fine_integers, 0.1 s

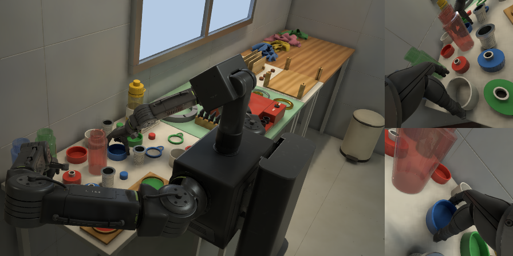R 563 -190 827, 0 0 -100, 97 26 0, 74, tips 13 -4 105, 20 82 106, 5 82 106, -8 33 55, -18 33 49. L 559 137 877, 0 0 -100, -57 82 0, 81, tips 13 11 103, 20 -89 104, 5 -90 105, -8 -34 56, -18 -33 50. Base. Camera -254 817 1736, 39 -77 -51, -85 -52 13
56258,-18999,82708,19087,24930,-57,7375,1269,-405,10500,2000,8220,10558,516,8241,10567,-836,3342,5462,-1774,3259,4889,55864,13671,87703,-9447,29932,-9,8060,1269,1060,10322,1987,-8895,10429,529,-8953,10525,-849,-3369,5575,-1796,-3277,5012,0,0,0

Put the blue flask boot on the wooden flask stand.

56269,-19025,84028,19091,24936,-69,5785,1293,1466,10715,1914,7193,10701,519,7569,10584,-837,3343,5189,-1712,3254,4777,55901,13653,87676,-9447,29938,-2,8060,1263,1035,10330,1992,-8898,10428,484,-8954,10525,-859,-3400,5612,-1755,-3289,5042,-4,0,1
